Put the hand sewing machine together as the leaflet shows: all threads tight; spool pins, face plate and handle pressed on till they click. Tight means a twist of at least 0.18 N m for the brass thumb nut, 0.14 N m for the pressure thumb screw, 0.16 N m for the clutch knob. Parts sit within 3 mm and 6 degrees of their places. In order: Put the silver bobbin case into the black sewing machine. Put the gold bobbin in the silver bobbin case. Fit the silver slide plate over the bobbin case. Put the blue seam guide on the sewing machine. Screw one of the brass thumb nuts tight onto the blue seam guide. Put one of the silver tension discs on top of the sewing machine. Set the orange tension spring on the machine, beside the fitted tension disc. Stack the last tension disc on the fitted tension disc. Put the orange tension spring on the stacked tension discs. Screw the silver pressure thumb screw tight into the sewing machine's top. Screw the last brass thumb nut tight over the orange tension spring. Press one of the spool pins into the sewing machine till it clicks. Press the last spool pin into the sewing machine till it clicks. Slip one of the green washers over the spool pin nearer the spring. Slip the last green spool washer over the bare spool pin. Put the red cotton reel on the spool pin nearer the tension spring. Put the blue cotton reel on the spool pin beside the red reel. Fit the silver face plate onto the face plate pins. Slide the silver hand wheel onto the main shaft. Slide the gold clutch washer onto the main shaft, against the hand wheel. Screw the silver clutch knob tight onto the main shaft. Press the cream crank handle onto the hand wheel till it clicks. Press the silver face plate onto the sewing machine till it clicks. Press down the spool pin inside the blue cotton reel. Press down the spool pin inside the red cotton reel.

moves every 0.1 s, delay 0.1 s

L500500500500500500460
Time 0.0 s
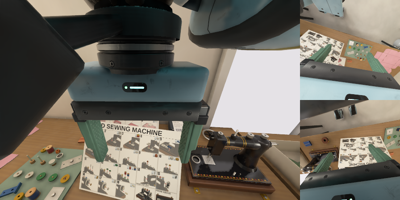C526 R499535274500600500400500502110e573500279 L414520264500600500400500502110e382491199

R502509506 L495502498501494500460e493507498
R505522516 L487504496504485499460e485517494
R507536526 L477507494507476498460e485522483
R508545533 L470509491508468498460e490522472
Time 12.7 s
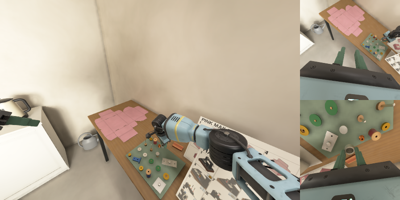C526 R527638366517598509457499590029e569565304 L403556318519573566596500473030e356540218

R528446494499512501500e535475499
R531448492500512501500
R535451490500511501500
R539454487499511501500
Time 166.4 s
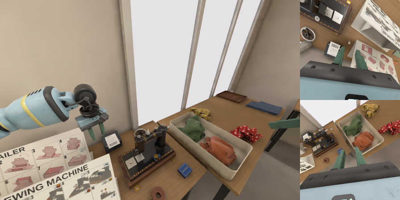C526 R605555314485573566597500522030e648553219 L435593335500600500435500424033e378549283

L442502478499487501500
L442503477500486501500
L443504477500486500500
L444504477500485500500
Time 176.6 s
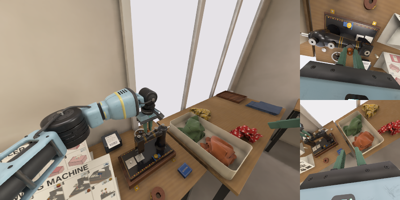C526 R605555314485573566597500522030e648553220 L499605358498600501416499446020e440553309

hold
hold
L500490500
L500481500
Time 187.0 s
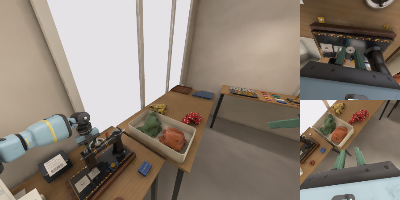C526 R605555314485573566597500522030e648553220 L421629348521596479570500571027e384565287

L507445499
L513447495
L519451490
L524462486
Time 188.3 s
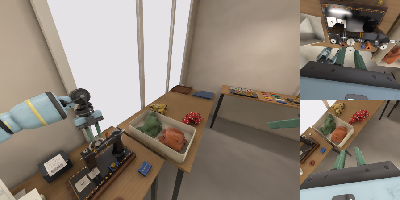C526 R605555314485573566597500522030e648553220 L437598339521596479570501571027e382553287

L498503500
hold
hold
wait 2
L499501501
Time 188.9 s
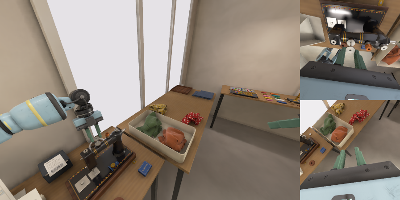C526 R605555314485573566597500522030e648553220 L436599339521596479570501571027e381554287

L499502501
L500503500
L500503500
L500504500
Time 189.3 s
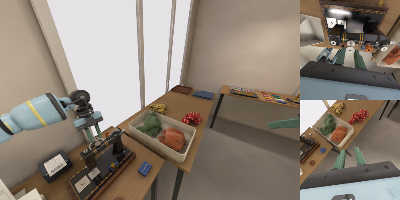C526 R605555314485573566597500522030e648553220 L436600339521596479570501571027e381554287

L500509500
L500513500
L500513500
L500511500
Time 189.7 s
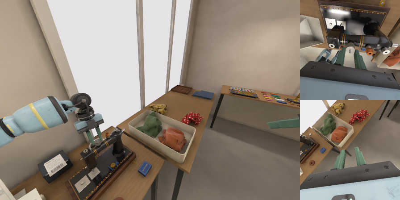C526 R605555314485573566597500522030e648553220 L436605339521596479570501571027e381556286

L500507500
hold
hold
L500500500500500500510
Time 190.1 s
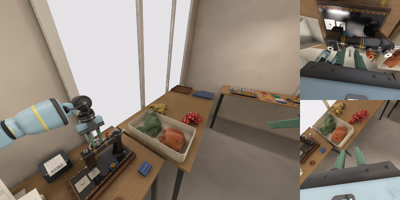C526 R605555314485573566597500522030e648553220 L436607339521596479570501571027e381557286

L500500500500500500506
hold
hold
L500498500
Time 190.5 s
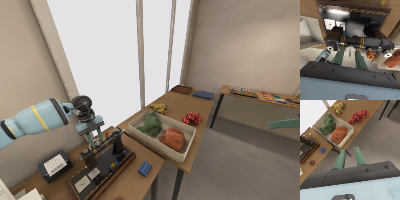C526 R605555314485573566597500522030e648553220 L436607339521596479570501571033e381557286

L500490500
L500481500
L501478503503501502500
L503481507506503505500
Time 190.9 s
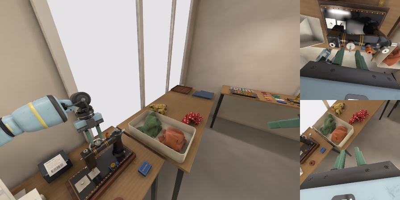C526 R605555314485573566597500522030e648553220 L436601339520596479570500571033e381555286

L510487515509506508500
L515493523512507511500e519486515
L516499525512506511500
L514502521510505509500
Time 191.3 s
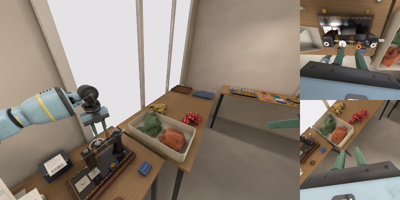C526 R605555314485573566597500522030e648553220 L441596347506600494576500565033e386550291

L508504511505503505500
L503501504
hold
L500500500500500500500
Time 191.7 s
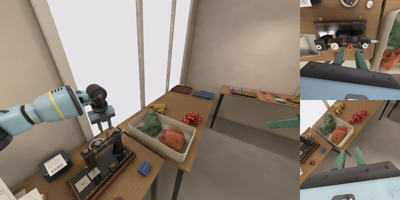C526 R605556314485573566597500522030e648553220 L444597352500600500579500562033e392549295

L500501500
L500508500
L499515500
L499517501
L499514501
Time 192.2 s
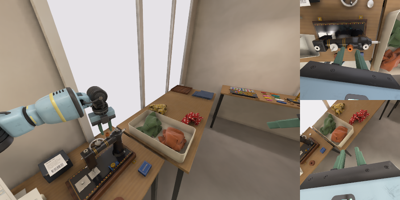C526 R605556314485573566597500522030e648553220 L444602352500600500579500562033e391551295

L500510501
L500505500
hold
hold
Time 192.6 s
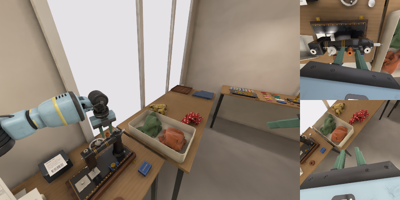C526 R605556314485573566597500522030e648553220 L444605352500600500579500562033e391552295

L500500500500500500482
hold
hold
hold
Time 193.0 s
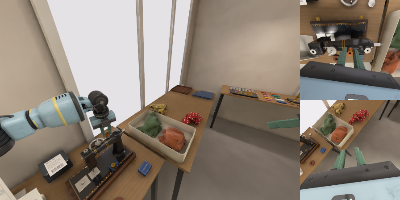C526 R605556314485573566597500522030e648553220 L444605352500600500579500562020e391552295

hold
L500500500500500500493
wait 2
L498491498
L496483494
L490482486
L484486478
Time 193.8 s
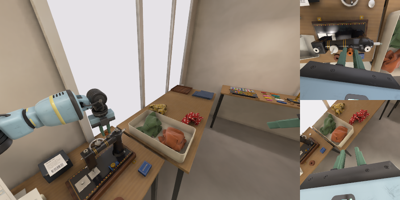C526 R605556314485573566597500522030e648553220 L443602351500600500579500562020e390551294

L483494476499500500500
L486501479
L492503487
L497502495
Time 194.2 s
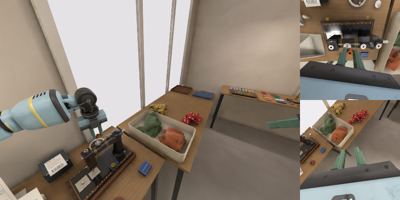C526 R605556314485573566597500522030e648553220 L436599341500600500579500562020e382550287

hold
hold
hold
L500501501
L500503501
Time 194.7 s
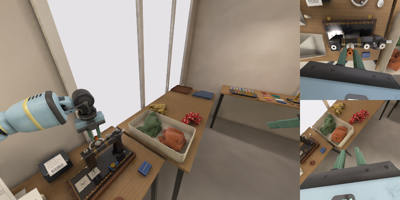C526 R605556314485573566597500522030e648553220 L435599340500600499579501562020e381550286

L500504501
L500505501
L500509500
L500512500
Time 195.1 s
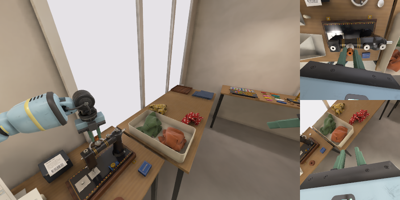C526 R605556314485573566597500522030e648553220 L435601341500600499579501562020e381552286

L499512500
L499510500
L500506500
hold
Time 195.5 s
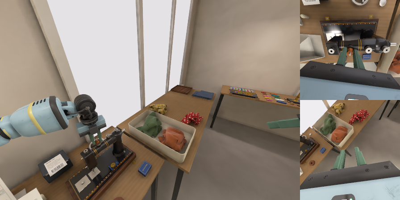C526 R605556314485573566597500522030e648553220 L435606340500600499579501562020e380553286

hold
L500500500500500500510
L500500500500500500505
hold
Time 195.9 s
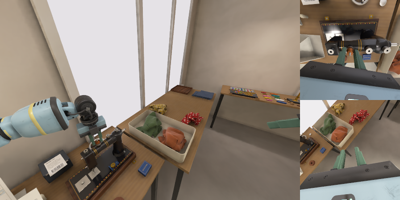C526 R605556314485573566597500522030e648553220 L435606340500600499579501562025e380553286

hold
L500498500
L500490500
L500481500
L500473500
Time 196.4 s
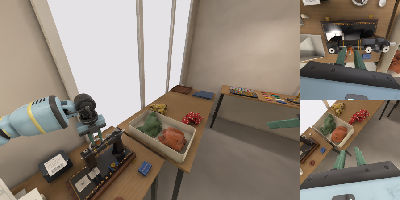C526 R605556314485573566597500522030e648553220 L435602340500600500579501562025e380552286

L500469499
L501468500
L501471501e502485501
L500483500
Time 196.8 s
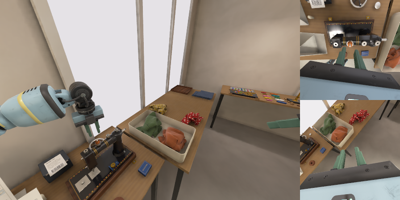C526 R605556314485573566597500522030e648553220 L435588340500600500579501562025e381546286

L500494500
hold
hold
B500501501
B498504509
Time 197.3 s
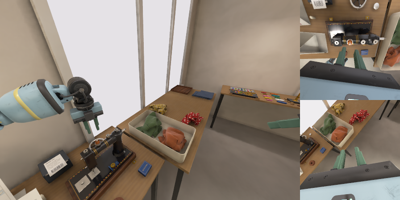C526 R605555314485573566597500522030e647553220 L435587340499600499579501562025e381545286

B496509525
B493515542
B490520555
B489522562
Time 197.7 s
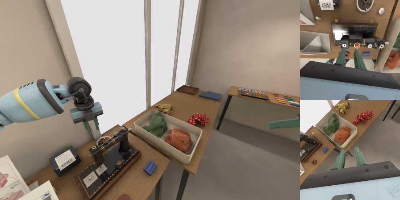C526 R605556314484573566597501522030e647553220 L435587340499600499579501562025e381545286

B488523565
B489522562
B490519554
B493515540
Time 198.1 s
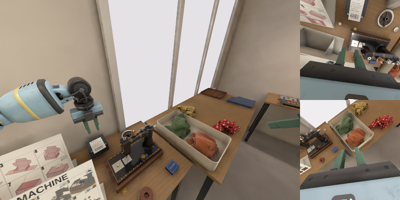C526 R605555314485573566597500522030e648553220 L435587340500600500579501562025e382545286

L501500500 B496509525
hold
hold
hold
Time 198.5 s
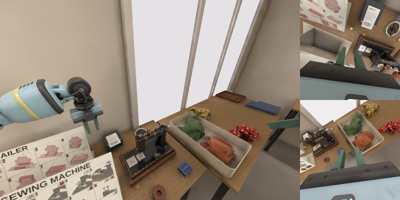C526 R605555314485573566598500522030e648553220 L435587340500600500579500562025e382545286

hold
hold
hold
hold
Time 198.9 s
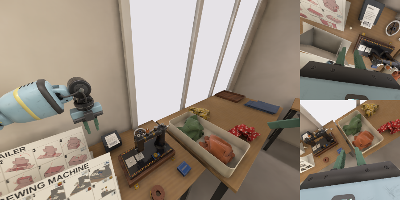C526 R605555314485573566597500522030e648553220 L435587340499600499579501562025e382545286

hold
L487501491500498500514
L472503482500496500500
L458506474500494500500
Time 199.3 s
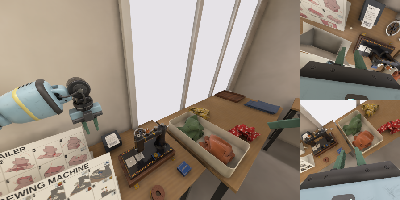C526 R605556314485573566597500522030e647553220 L431587337499600499577501563039e376546281

L450508469500493500500
L447507468500493500500
L446507468500493500500
L446507469499493500500
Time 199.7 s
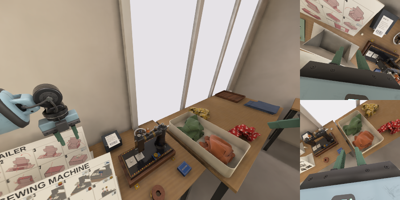C526 R605555314485573566597500522030e648553220 L412590326500600500571500570039e366548266

L445507469499494500500
L445507470500495500500
L445508470500495500500
L445508469500495501500
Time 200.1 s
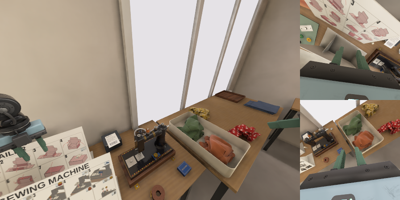C526 R605555314485573566597500522030e648553220 L388593313500600500564500576039e357551243

L446509468500495501500
L448511467500495500500e499504458
L450514466500495500500e502506460
L453518462500494501500e504505460
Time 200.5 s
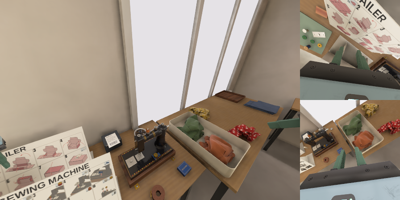C526 R605555314485573566597500522030e648553220 L361598297500600500558500582039e355553218

L457521459500493501500e506503460
L464525456500492500500e508501460
L470532453499491500500e510502462
L476533453500490501500e512502462
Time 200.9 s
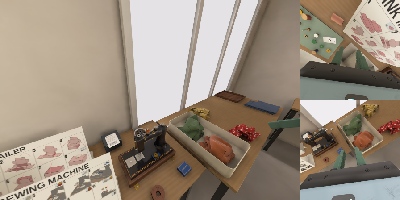C526 R605555314485573566597500522030e648553220 L343609279500600499548500588039e358554201

L481535452500489501500e514502463
L485537452500488500500e515503466
L487538452500486500500e516504469
L489538452500484501500e516505471
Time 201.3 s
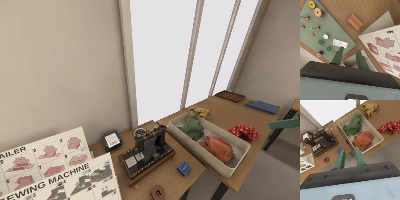C526 R605555314485573566597500522030e648553220 L335625258500600500532500595039e365556186

L491539452500484501500e516507474
L492540454500483500500e515509478
L493540457500483500500e513510483
L495534468500486500500e509510489
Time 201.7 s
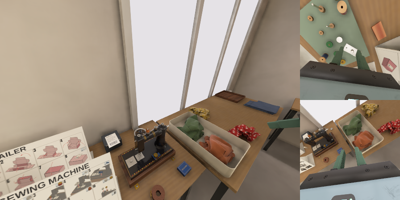C526 R605556314485573566597500522030e648553220 L331643237500600500506500600039e371560176

L497526479500490500500
L499513490500495500500
L500503497
hold
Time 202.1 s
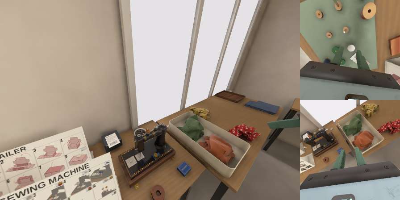C526 R605555314485573566597500522030e648553220 L330652229500600500494500600039e372562175

hold
L499507503500500501500
L499514505
L499515504
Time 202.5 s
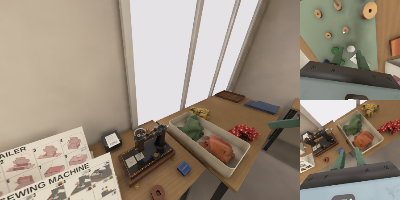C526 R605555314485573566597500522030e648553220 L329655230500600500494500600039e371563176

L500513501
L500509499
L500504500
hold
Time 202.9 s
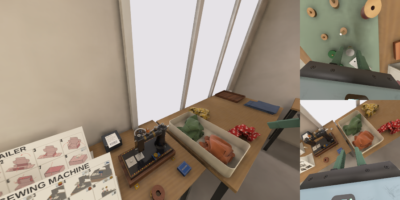C526 R605555314485573566597500522030e648553220 L329659230500600500494500600039e371565178

hold
L500500500500500500477
hold
hold
hold
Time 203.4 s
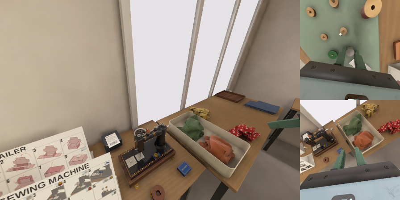C526 R605555314485573566597500522030e648553220 L329659230499600500494500600025e371565178

hold
hold
L500490501e503499496
L500480503
L499475509
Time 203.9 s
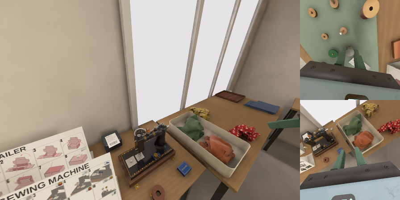C526 R605555314485573566597500522030e648553220 L329655231499600500494500600024e371563176

L497473516
L496467528e491492511
L498461539e488493516
L502458546e486492521
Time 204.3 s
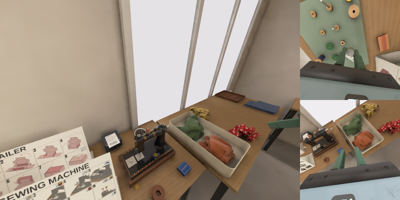C526 R605555314485573566597500522030e648553220 L328643240499600500494500600024e369560179

L505459548e485493525
L509462549e485495528
L514464550e485496531
L518467549e486496532
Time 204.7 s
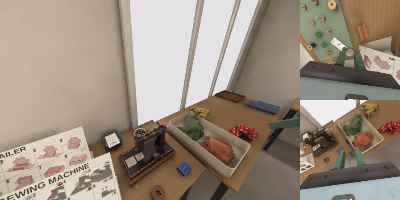C526 R605555314485573566597500522030e648553220 L332623264499600500494500600024e361557193

L523469550e487497535
L528472550e489497535
L532475549e490497539
L536477547
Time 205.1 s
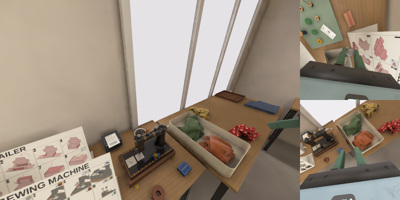C526 R605555314485573566597500522030e648553220 L344610285499600500494500600024e356555209

L540480544
L543484542
L546485541
L548487539500501499500
